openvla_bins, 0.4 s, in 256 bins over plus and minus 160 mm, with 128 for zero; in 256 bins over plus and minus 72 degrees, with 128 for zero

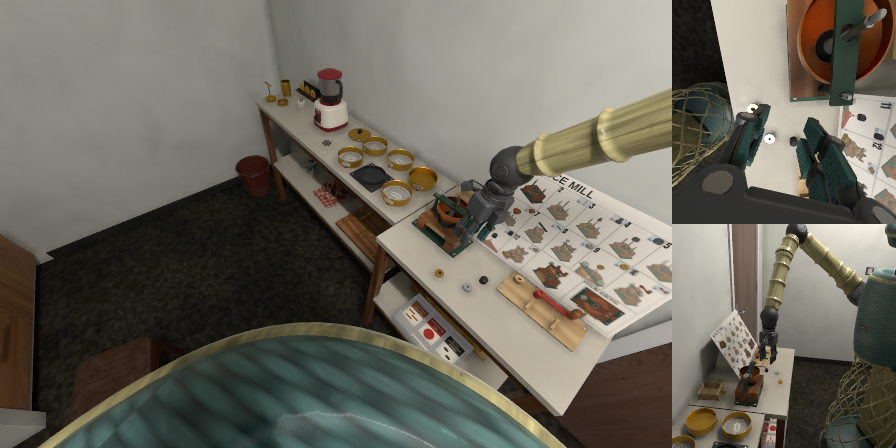R 381 26 725, 1 64 77, 96 -22 17, 47. Camera 730, 0 -64 -77

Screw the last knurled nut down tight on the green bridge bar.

141 197 118 128 84 77 107
